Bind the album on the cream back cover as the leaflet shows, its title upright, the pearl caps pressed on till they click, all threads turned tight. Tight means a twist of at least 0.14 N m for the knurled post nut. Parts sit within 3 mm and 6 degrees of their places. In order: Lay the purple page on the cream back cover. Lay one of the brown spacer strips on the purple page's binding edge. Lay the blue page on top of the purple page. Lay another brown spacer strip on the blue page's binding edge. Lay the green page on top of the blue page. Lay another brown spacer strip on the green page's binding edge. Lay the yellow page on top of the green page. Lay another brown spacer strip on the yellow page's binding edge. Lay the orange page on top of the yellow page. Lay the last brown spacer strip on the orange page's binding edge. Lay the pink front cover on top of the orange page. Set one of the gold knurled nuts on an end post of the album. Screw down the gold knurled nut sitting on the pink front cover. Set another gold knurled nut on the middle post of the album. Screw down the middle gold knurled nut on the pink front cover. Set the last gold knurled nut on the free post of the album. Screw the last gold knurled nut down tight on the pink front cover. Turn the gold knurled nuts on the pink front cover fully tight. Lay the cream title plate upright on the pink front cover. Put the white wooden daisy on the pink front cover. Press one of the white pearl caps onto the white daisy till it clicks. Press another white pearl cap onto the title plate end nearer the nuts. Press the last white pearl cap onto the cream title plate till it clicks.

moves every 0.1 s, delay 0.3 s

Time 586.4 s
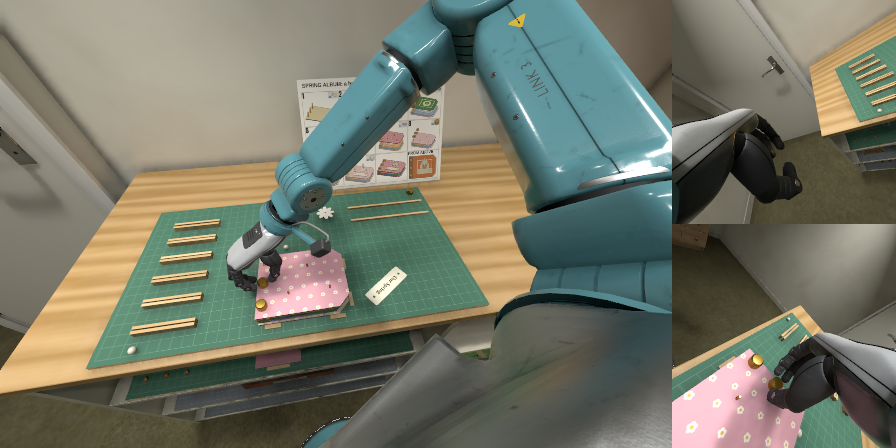C547 R469604307500600500405500469021t515529625i523565626m506564625e543509330 L381542219500600500560500420013t517473607i517433608m506456574e411522134 E463547

R501500500500474500500e501538506
R501500501500462500500
R500501501500451500500
R499501500500445500500
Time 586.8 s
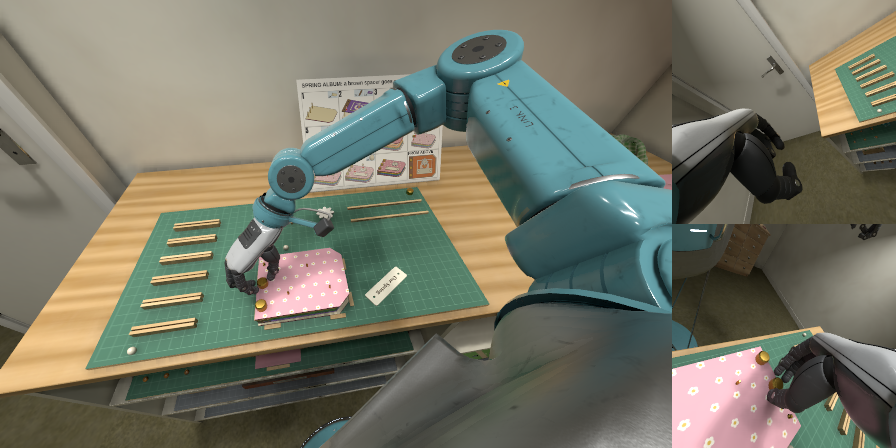C547 R469604307500600500422500437021t515529625i523565626m506564625e551528337 L381542219500600500560500420013t517473607i517433608m506456574e411522134 E463547

R499500499501444500500e452509491
R500500499501444500500
R500500500501444500500e449500483
R499501500501444499500e453495480
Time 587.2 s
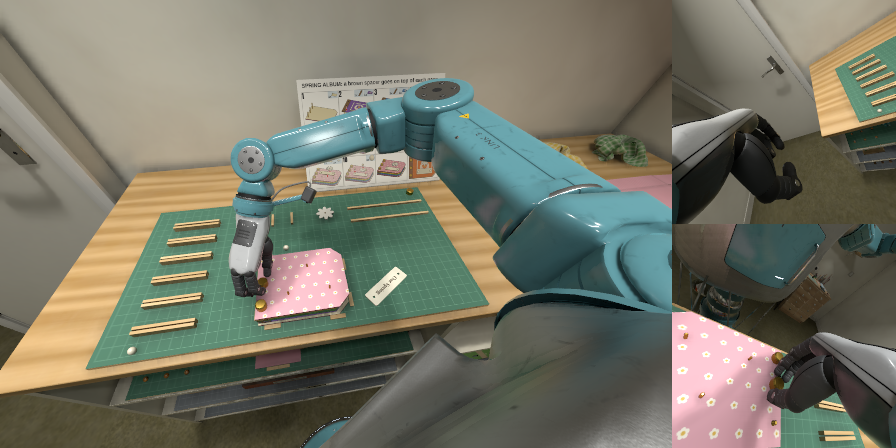C547 R469604307500600499482499402021t515529625i523565626m506564625e541541337 L381542219500600500560500420013t517473607i517433608m506456574e411522134 E463547

R499500500502449499500
R499500500502469500500e477494488
R500500501502489500500
hold
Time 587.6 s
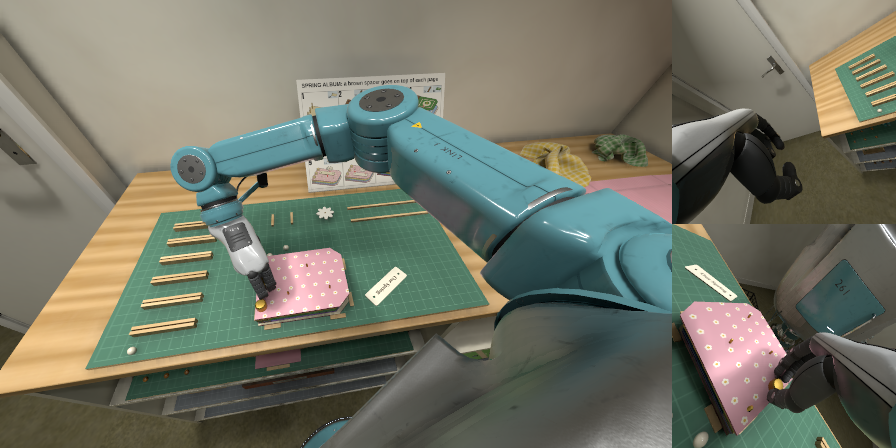C547 R469604307500600498559499419021t515529625i523565626m506564625e521541331 L381542219500600500560500420013t517473607i517433608m506456574e411522134 E463547

hold
hold
Rt500501500i500499500
R500501500500501500500t500506500i500494500m500495500
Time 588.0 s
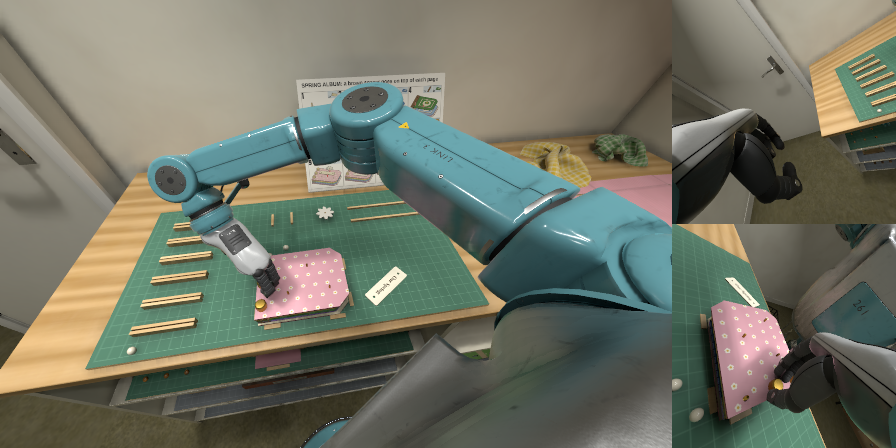C547 R469604307500600499573500431021t516528625i523565626m506564625e515540328 L381542219500600500560500420013t517473607i517433608m506456574e410522134 E463547

R500501500500502500500
R500501500500502500500t500501500i500494500m500495500
R500500500500503500500i500494500m500499500
R500500500500507500500t500506498i500498499m500498499
R500501500500514500500t501513497i499496498m500496498
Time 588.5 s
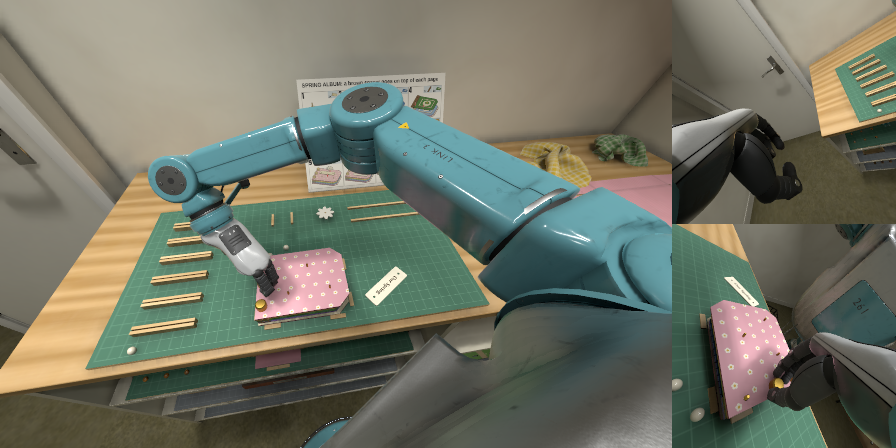C547 R469604307500600500572500430015t515531625i524561626m506561625e516540328 L381542219500600500560500420013t517473607i517433608m506456574e411522134 E463547

R500501500500530500500t501515496i499496498m500495498
R500500500500546500500i499495498e534499516
R500500500500553500500t502514496i499494498m499494498
R500500500500554500500t502516495i499493497m499493497e547494515
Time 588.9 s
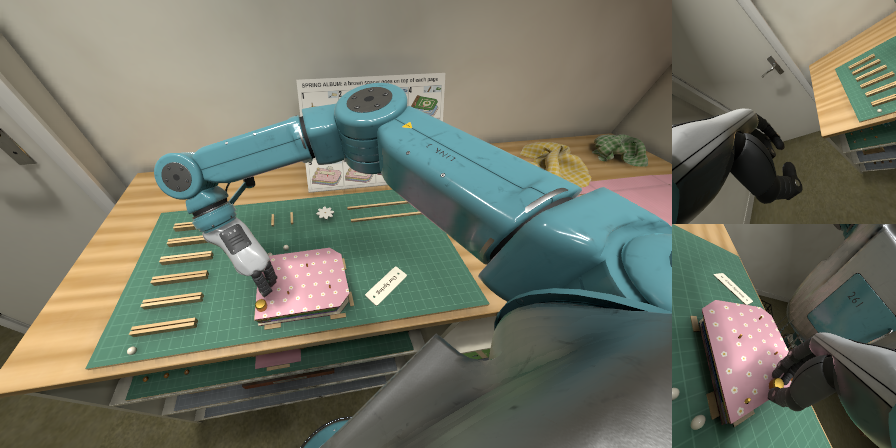C547 R469604307500600500563500423013t515531625i524559626m506560625e518540329 L381542219500600500560500420013t517473607i517433608m506456574e411522134 E463547

R500500500499555501500t503517494i498492497m499492496
R500500500499554501500e547488509
R500500500499551501500t503516495
R500500500500549501500m500493497e528472500
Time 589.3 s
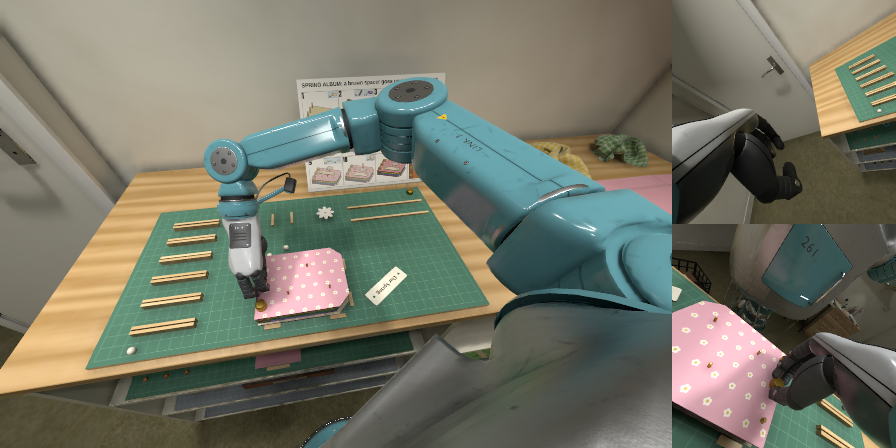C547 R469605307501600501496501400012t515533624i524559625m506560625e534539335 L381542219500600500560500420013t517473607i517433608m506456574e411522134 E463547

R500499500500539501500
R500499500499527501500
R500500500499520500500e494469493
R500500500500519500500t501515495
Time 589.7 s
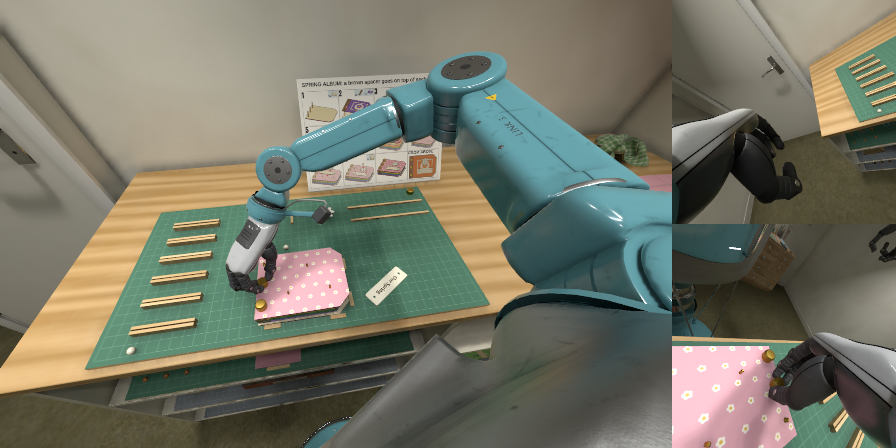C548 R469605307500600501428501431011t516533624i524559625m506559625e550531337 L381542218500600500560500420013t517473607i517433608m506456574e410522134 E463547

R500500500500518500500t501511497i499494498m500495498e485466488
R501500499499518499500e496486495
R501501498499523499500e512520507 Le500500500
R500501499500531500500t502513496i499493498m500494498e520546514
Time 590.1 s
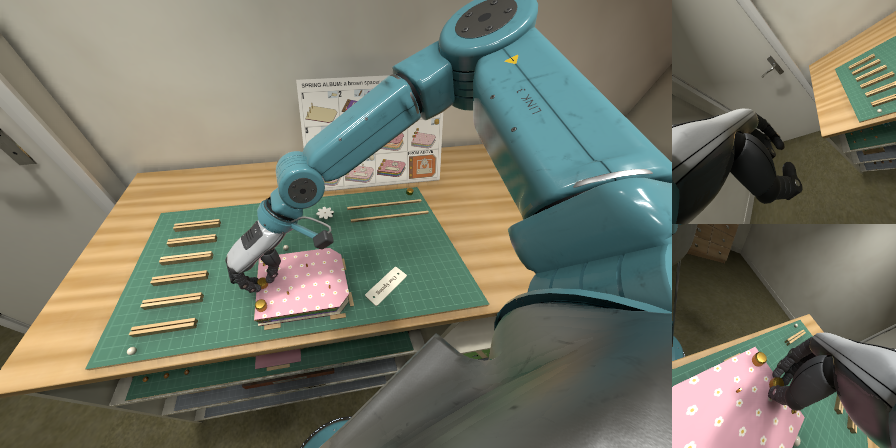C547 R469605307500600500409500460011t516533624i524559625m506560625e548518334 L381542219500600500560500420013t517473607i517433608m506456574e410522134 E463547

R500500501500536501500t503515495m500493497e516549512
R500500501500542500500t503516495i498492498m500492497
R499500501500550500500i498492497
R499500501500554500500e461518498
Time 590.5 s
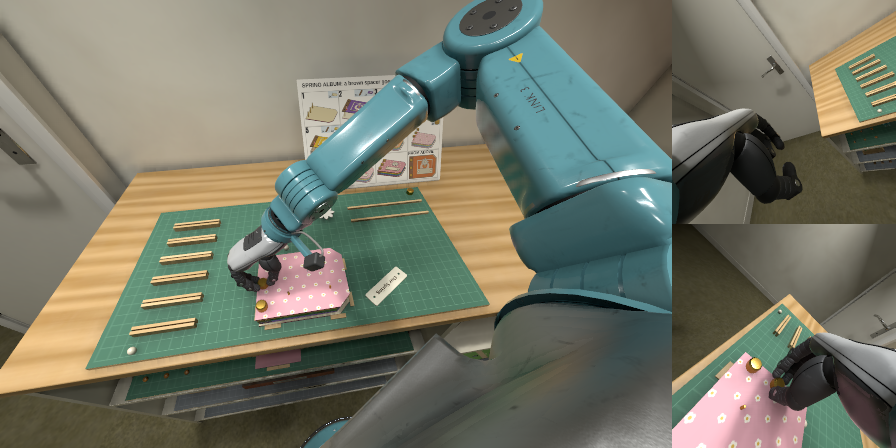C547 R469605306501600500400501492012t514533624i524559625m506560625e551523336 L381542219500600500560500420013t517473607i517433608m506456574e410522134 E463547

R500500501500555500500
R500500501501556500500e445507488
R500500501501556499500e446505484
R500500500500555499500e449496480
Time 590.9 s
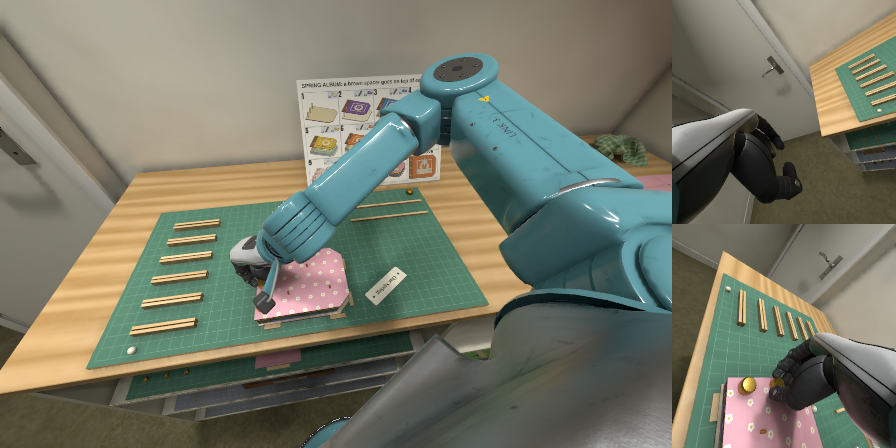C547 R469605307500600499418501557011t515533624i524559625m506560625e544534337 L381542219500600500560500420013t517473607i517433608m506456574e410523134 E463547

R501501500500555499500e455490478
R501500500501540499500t506516495m500491496
R502500499501518499500t507515496
R502500500500504499500t507511497i499495498m499492496
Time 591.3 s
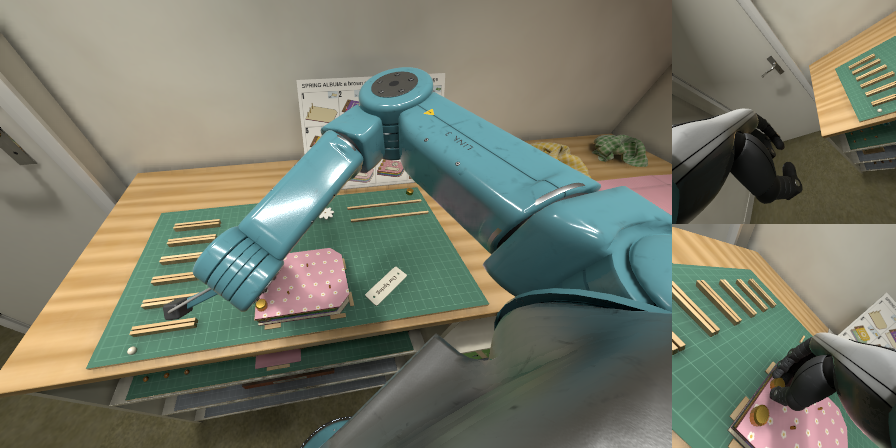C547 R468605307499600499484501599011t513533624i524558625m506561626e523536331 L381542219500600500560500420013t517473607i517433608m506456574e410523134 E463547

Rt507513496m499491496
Rt505513496i498494498m499492497
Rt502506499i499497499m500497499
Rt500499500i499500500m501500500
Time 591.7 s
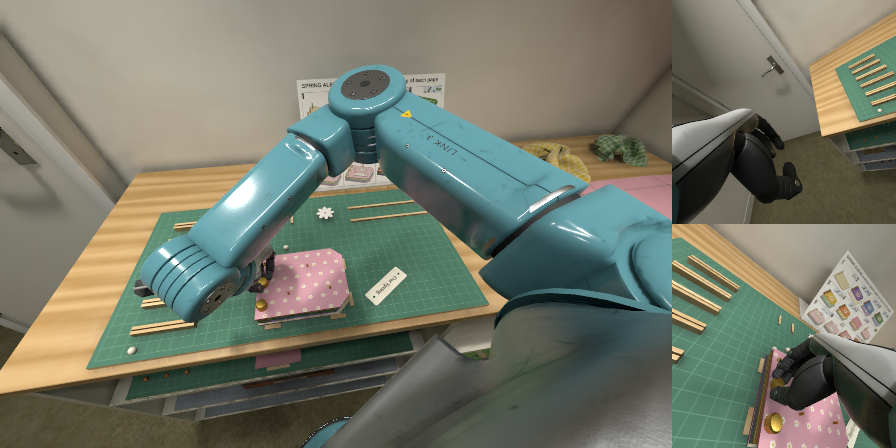C547 R468605307499600500519500598011t514533624i524558625m507561625e515535327 L381542219500600500560500420013t517473607i517433608m506456574e410523134 E463547

Rt500499500i500501500m501501500
Rt500499500i500502500m500502500
Rt500498500i500502500m500502500
Rt500496500i500503500m500504500
Rt501495500i500506500m500504500
Rt502497500
hold
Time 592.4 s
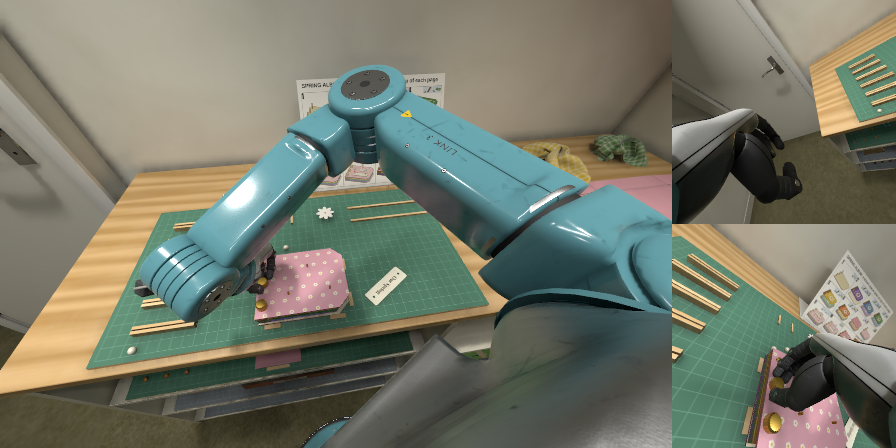C547 R469605307500600500519500598017t513531625i524561625m507563626e515535327 L381542219500600500560500420013t517473607i517433608m506456574e410523134 E463547

Rt501500500
R500498500
R500494500
R500489500i499500500
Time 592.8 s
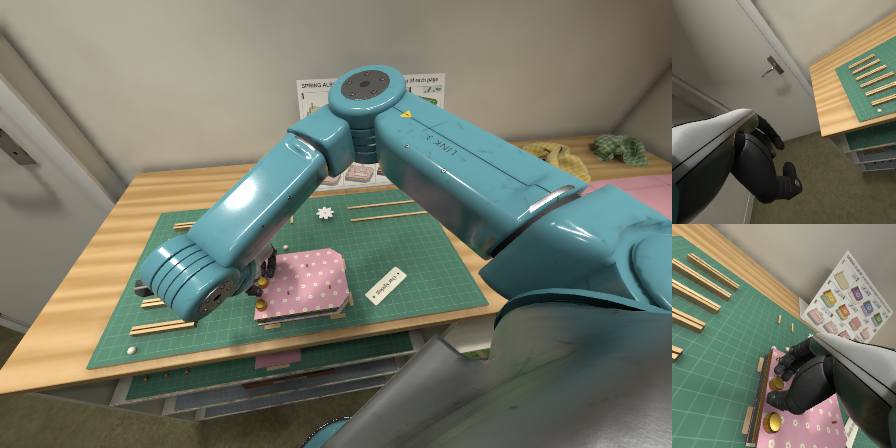C547 R469605307500600500519500598026t515526625i524567625m507567626e515535327 L381542219500600500560500420013t517473607i517433608m506456574e410523134 E463547

R500485500
R500488500
hold
hold
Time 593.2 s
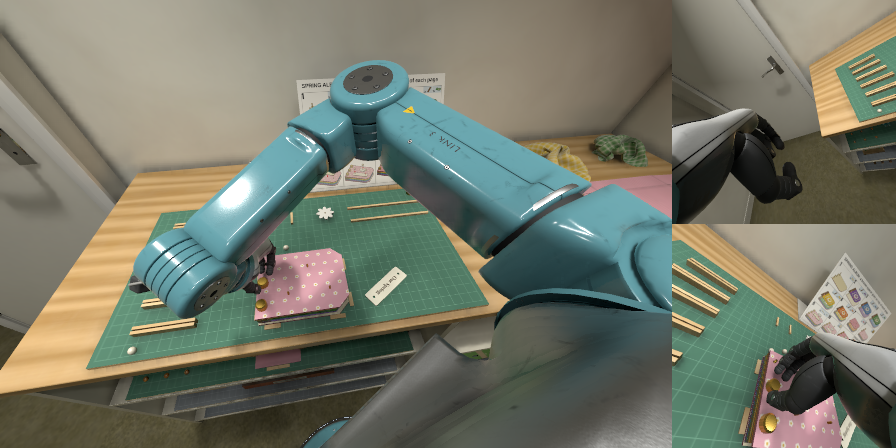C547 R469602307500600500519500598026t515526625i524567625m507567626e515534327 L381542219500600500560500420013t517473607i517433608m506456574e410523134 E463547

hold
R500501500e499497499 L500498500e502496499
Re500495498 L501494499e504490498
R500501500e501494497 L501489499e503486498
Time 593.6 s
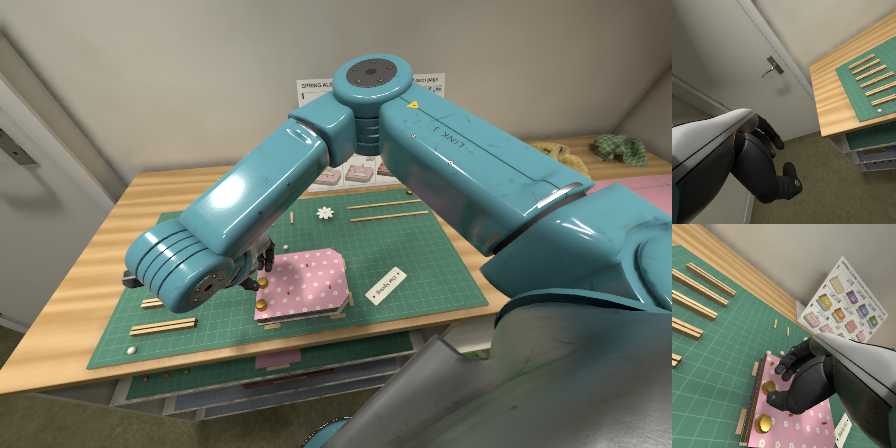C547 R469599307500600500519500598026t515526625i523567625m507567626e516532327 L381542219500600500560500420013t517473607i517433608m506456574e410523134 E463547

R500501500e501493496 L500485499e501483498
Re501492495 L500483500e500482499
Re501491495 L500483501e499482499
R500500500e501492495 L500485501e499484499
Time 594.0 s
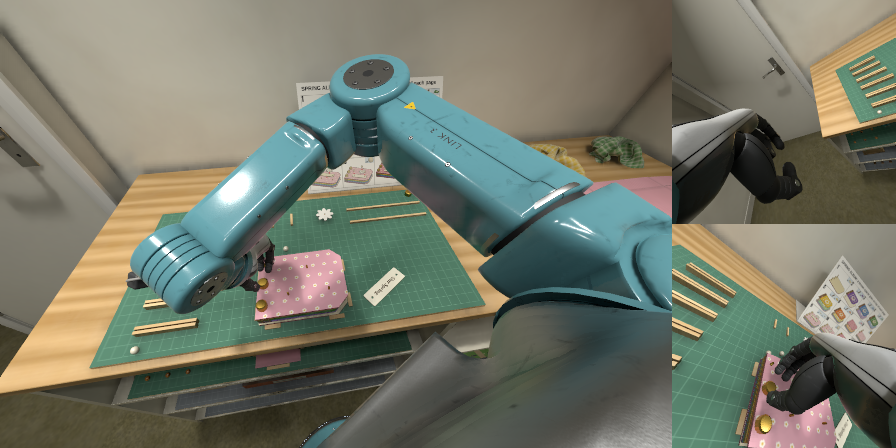C547 R468602308500600500519500598026t515526625i523567625m507567626e515533328 L381542219500600500560500420013t517473607i517433608m506456574e411522134 E463547

Re501492496 L499487500e499487499
R500499500e501495497 L499491500e499491500
R500499500e501497499 L499496501e499495500
hold
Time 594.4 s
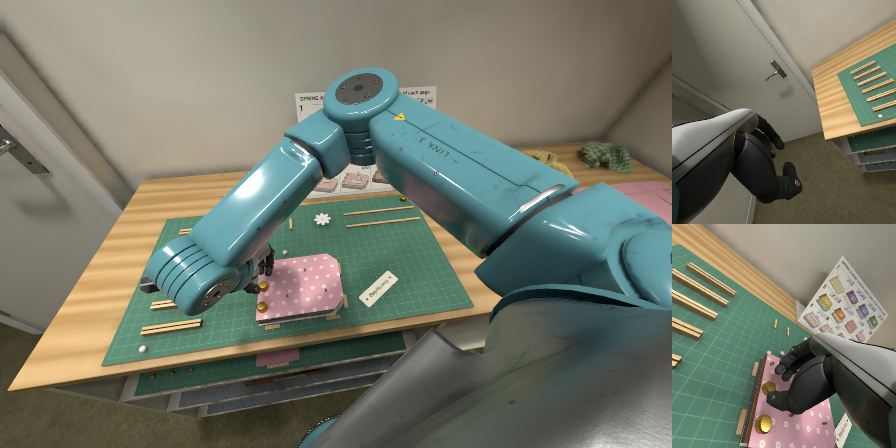C547 R466609310500600500519500598026t515526625i523567625m507567626e514536328 L379542222500600500560500420013t517473607i517433608m506456574e409521136 E463547

hold
hold
hold
R500500500e501505501
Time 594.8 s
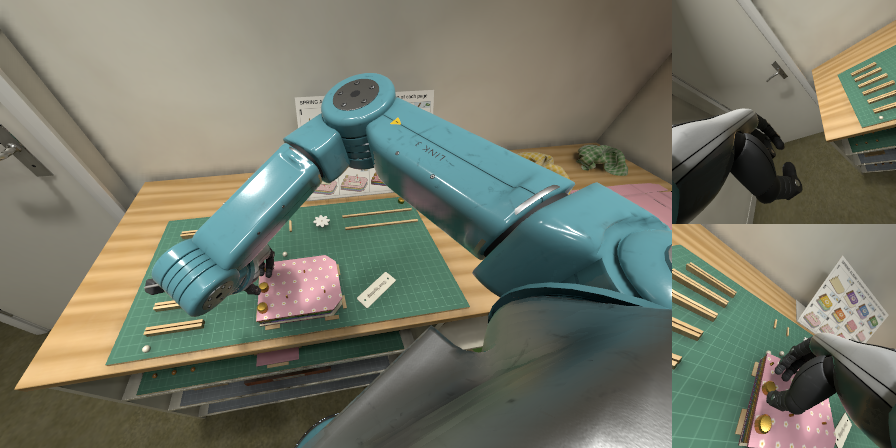C547 R466612311500600500519500598026t515526625i523567625m507567626e513537328 L378542223500600500560500420013t517473607i517433608m506456574e408521137 E463547

Re506516504
Re507525504
Re508530503
Re509532502
Re506524500
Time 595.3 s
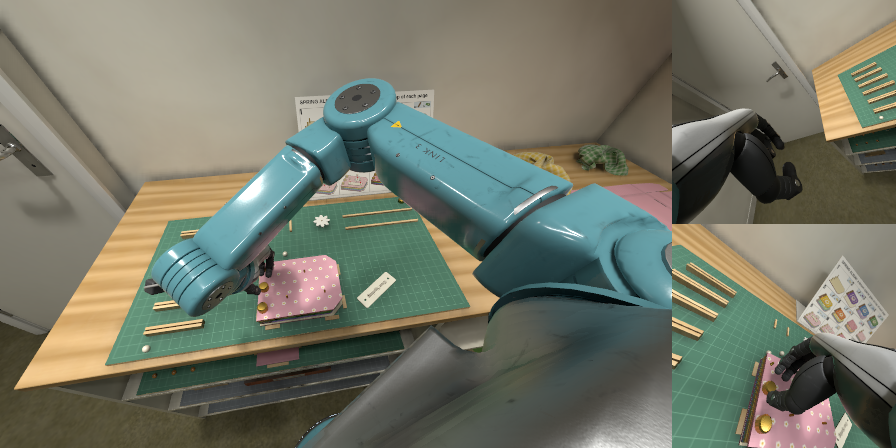C547 R466612311500600500519500598026t515526625i523567625m507567626e514540328 L378542223500600500560500420013t517473607i517433608m506456574e408521137 E463547

hold
hold
R502500501500499500500
R510499509500495500500t500498500i500502500m500502500e513490508
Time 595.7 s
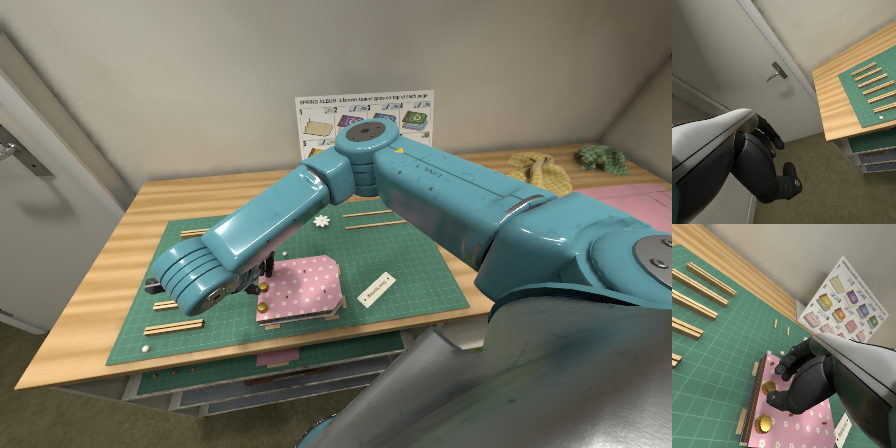C547 R466612311500600500519500598026t515526625i523567625m507567626e517552329 L378542223500600500560500420013t517473607i517433608m506456574e408521137 E463547

R520498518500490500500e529485516
R530496527500484500500e547484521
R537496533500480500500e563484521
R540496535500479500500e572483516
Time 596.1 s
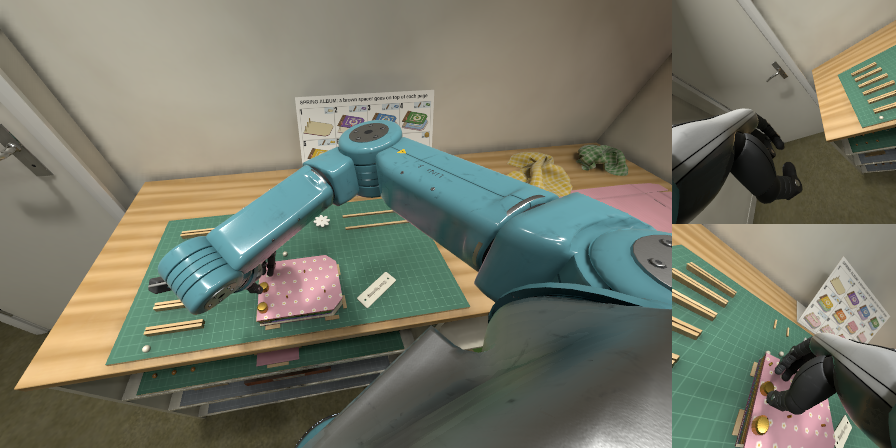C547 R467612312500600500516500599026t515526625i523568625m507567626e520551331 L378542223500600500560500420013t517473607i517433608m506456574e408521137 E463547

R540497535500479500500e576485508 L501500500
R540499534500478500500e579489499
R541500535500477500500e582493489
R541500535500477500500e579496480
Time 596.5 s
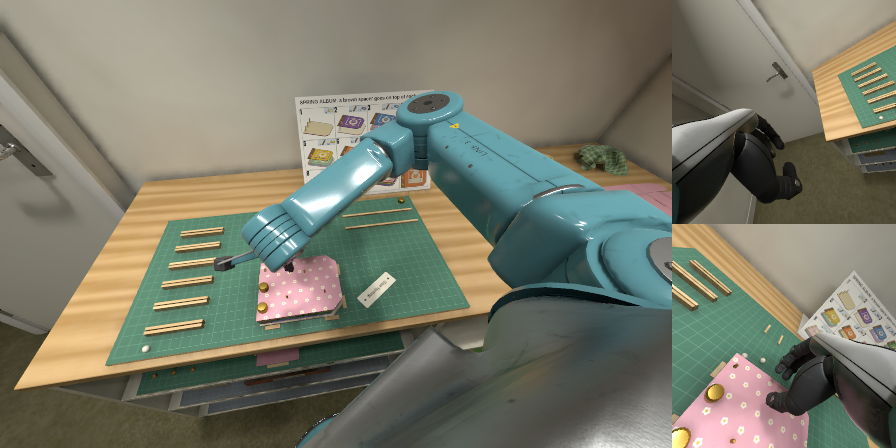C548 R480610324500600500493500600029t515524625i523569625m507569626e544544338 L378542223500600500560500420013t517473607i517433608m506456574e408521137 E463547

R541499536500478500500e573497473
R540499536500477500500
R540500535500477499500
R541501535500477499500
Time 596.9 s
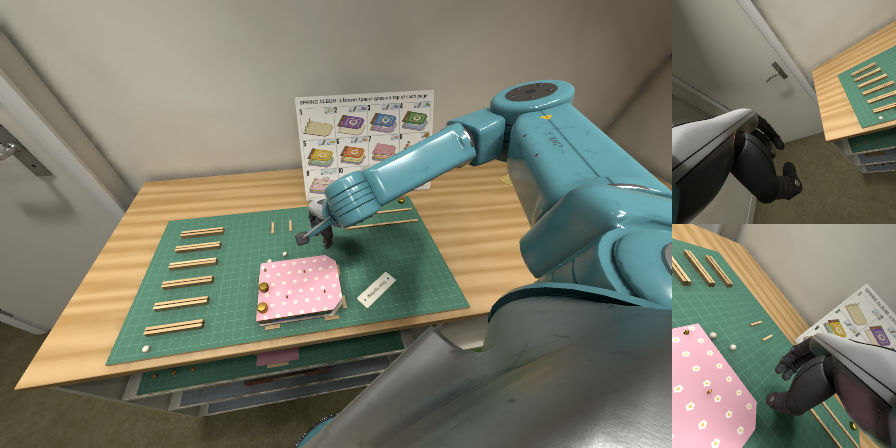C547 R499610340500600500458500591030t515524625i523569625m507569626e578541335 L378542223500600500560500420013t517473607i517433608m506456574e408521137 E463547

R540500535500477500500
R538500535500478500500
R537500534501479500500
R537501533500479500500
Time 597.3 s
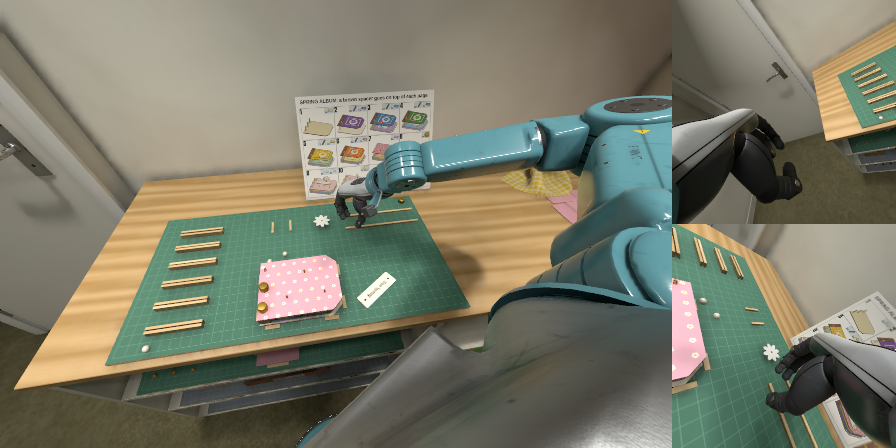C547 R516610355501600499430501571030t515524625i523569625m507569626e602541322 L378542223500600500560500420013t517473607i517433608m506456574e408521137 E463547

R538503532500479500500
R533506529501482500500
R527510525501486500500
R523512520500489500500
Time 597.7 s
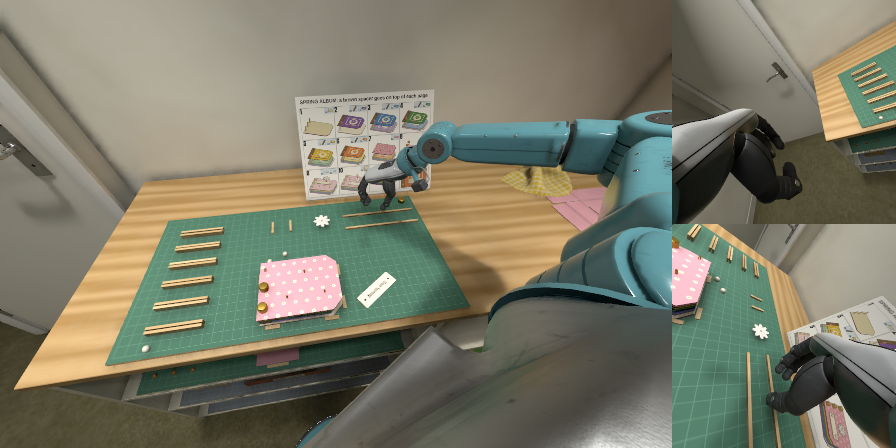C547 R533610370501600499412501547030t515524625i523569625m507569626e607542316 L378542223500600500560500420013t517473607i517433608m506456574e408521137 E463547

R521512518500491500500
R519512518500492499500e484500513
R519512517500492499500e482501514
R518511517501492500500
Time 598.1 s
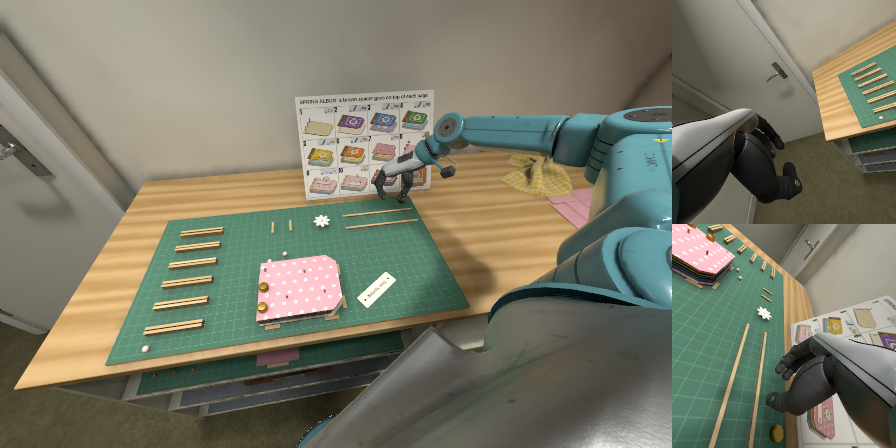C547 R545614381500600499404500526030t515524625i523569625m507569626e604542320 L378542223500600500560500420013t517473607i517433608m506456574e408521137 E463547

R517511515500493500500
R511507510500496499500
R505502504
hold
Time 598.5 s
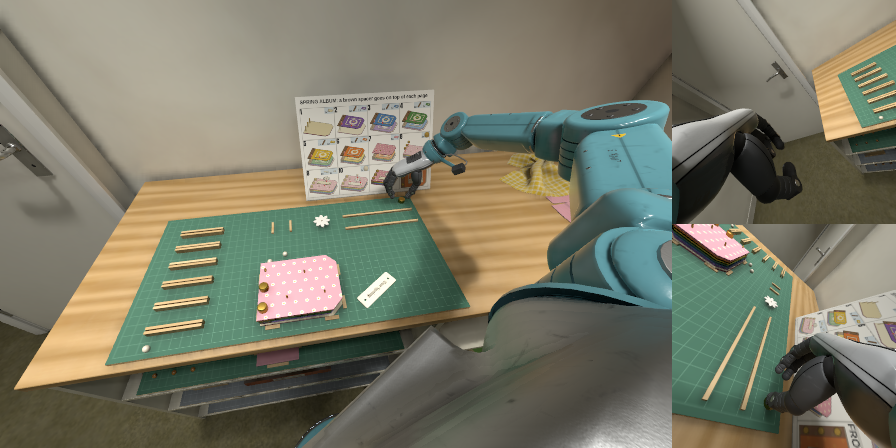C547 R554618388500600499401500515030t515524625i523569625m507569626e596544326 L378542223500600500560500420013t517473607i517433608m506456574e408521137 E463547

hold
R500501500
hold
hold
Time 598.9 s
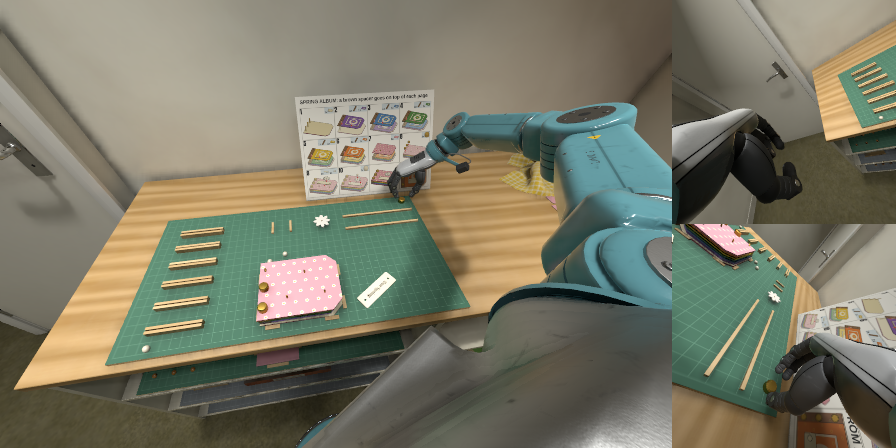C547 R557620391500600499401500511030t515524625i523569625m507569626e593545328 L378542223500600500560500420013t517473607i517433608m506456574e408521137 E463547

R499505500t500502500i500499500m500498500
R499511500t501503500
R499513500t501507499i500497500m500496499
R500511500t500502500i500499500m500499500
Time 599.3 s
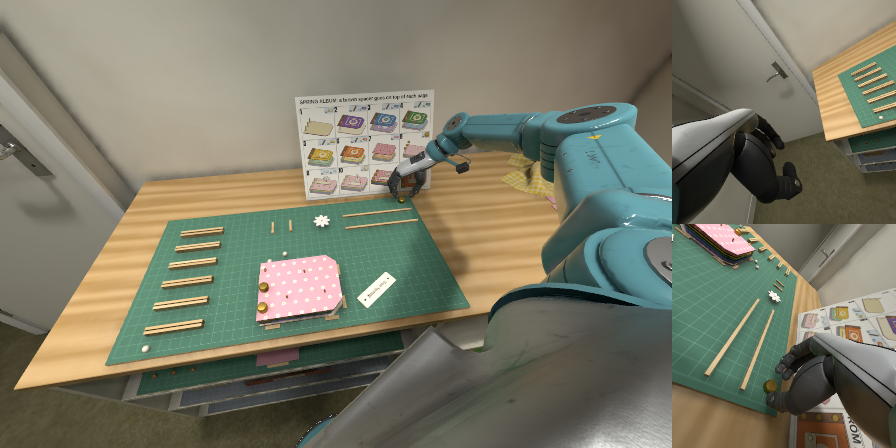C547 R557620391501600500401501511030t515524625i523569625m507569626e593545328 L378542223500600500560500420013t517473607i517433608m506456574e408521137 E463547

R500506500i500498500m500499500
hold
hold
Rt500499500
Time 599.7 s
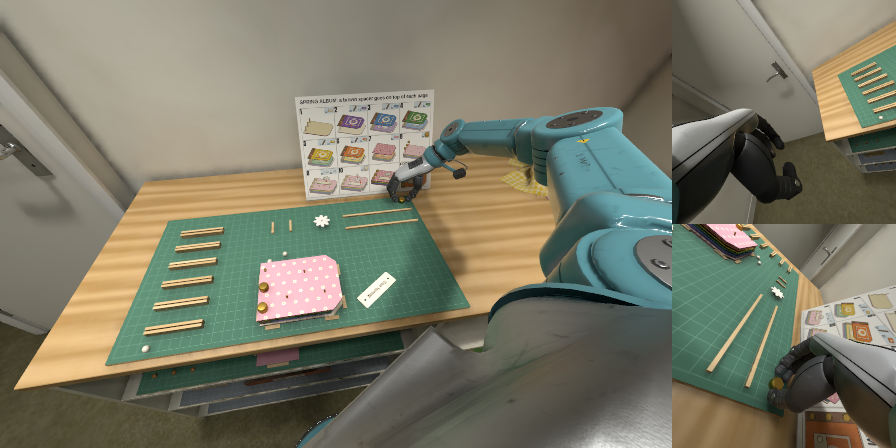C547 R556625391501600499401501511022t515529624i523567625m507566625e591547328 L378542223500600500560500420013t517473607i517433608m506456574e408521137 E463547

Rt500502500i500497500m500497500
Rt500505500i500495500m500495500
Ri500494500m500495500
R501501499500499500500t500505500i500494500m500495500
Rt500500499i500493500m500499500
R501501500500500500500t500502499i500497499m500498499
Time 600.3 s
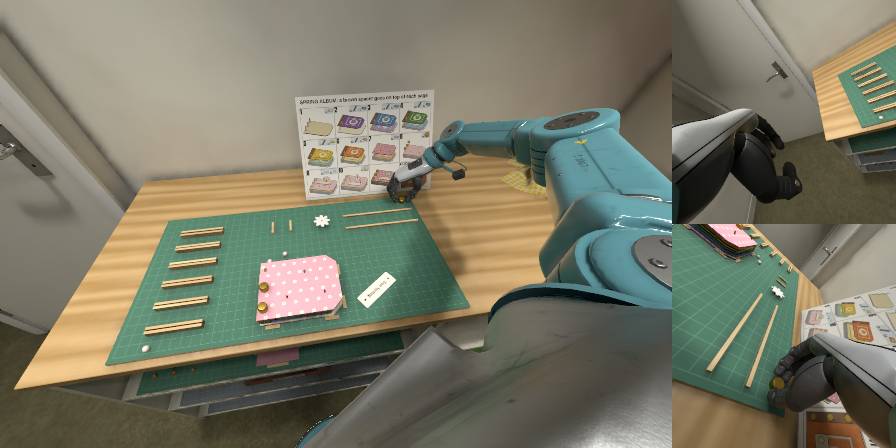C547 R556625391500600500401500511019t515530625i524565626m507563625e591548329 L378542223500600500560500420013t517473607i517433608m506456574e408521137 E463547

Rt500507498i500497498m499497498
Rt501511497i499496498m499495498
R500499500t501513497i499495498m500495498
R500492500i499494498m500495498
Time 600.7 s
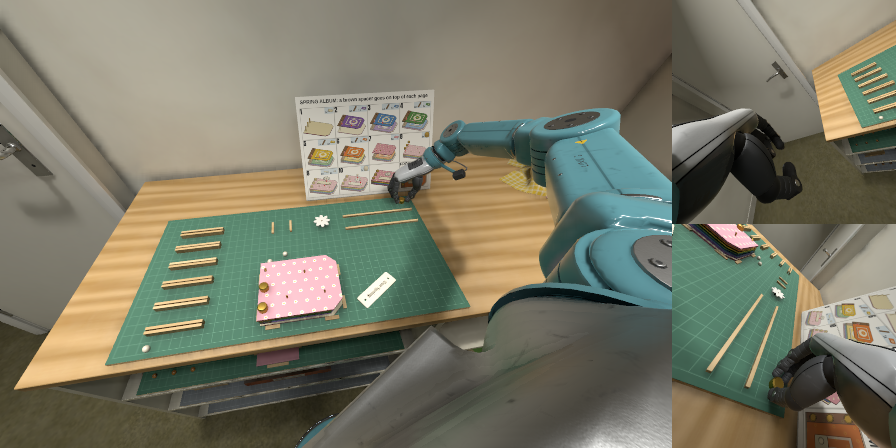C547 R556625391500600500401500511015t515531624i524561626m507561626e591548329 L378542223500600500560500420013t517473607i517433608m506456574e408521137 E463547

R499482499t501510497
R494470496
R487465491t501507498i499496499m500496499
R475472482
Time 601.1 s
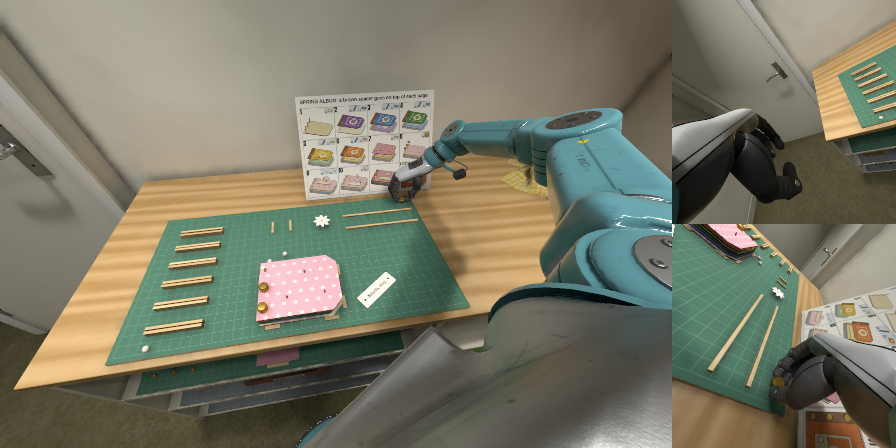C547 R556624391500600500401500511012t515533624i524561625m506560625e592547328 L378542223500600500560500420013t517473607i517433608m506456574e408521137 E463547

R464483474
R458492469t501508498i499495499
R456497468t501510497i499494498
R455499467t501511497m500495497
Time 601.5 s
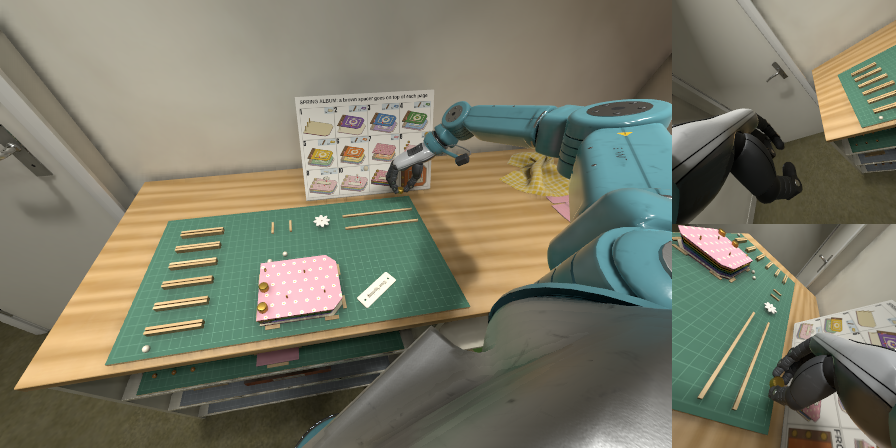C547 R551612386501600500401501511012t515533624i524561626m506560626e598542324 L378542223500600500560500420013t517473607i517433608m506456574e407521137 E463547

R455499467
R456500467
R456500467
R456500467
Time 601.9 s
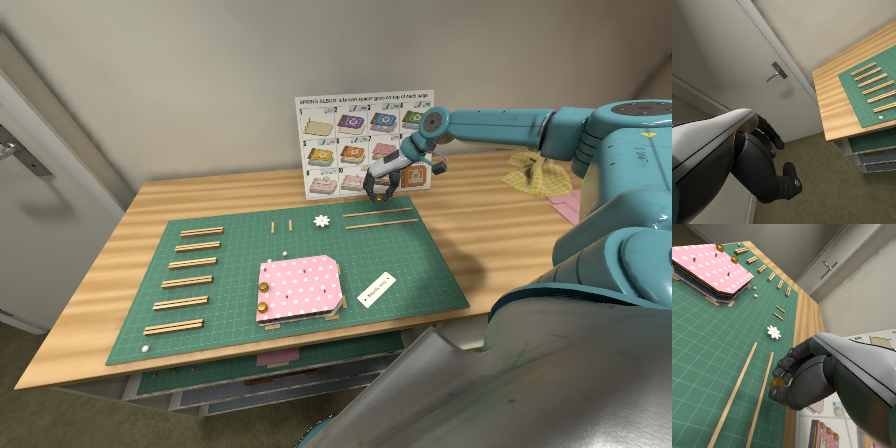C547 R532610373501600500401501511012t515533624i524560625m507560625e601542322 L378542223500600500560500420013t517473607i517433608m506456574e408521137 E463547

R455499468500498501500e481495513
R457500468500488501500e475493516
R460500470499478501500
R467500475499470500500t501508498i499496499m499497499
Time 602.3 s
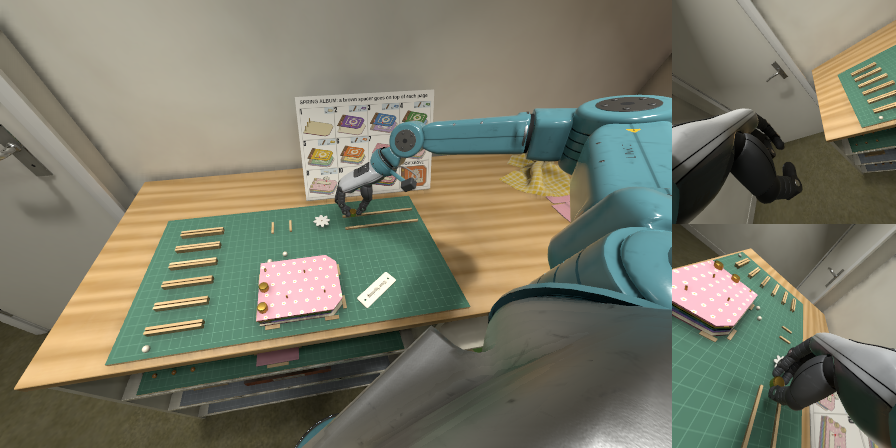C547 R513610359501600500401501511012t516533624i524560625m507560625e597541325 L378542223500600500560500420013t517473607i517433608m506456574e408521137 E463547

R473500480500465500500
R477500483500463500500 L500500500
R478500484500463500500t501509498i498494499m500496499
R478500484500463500500t501510497i498494498m500495498
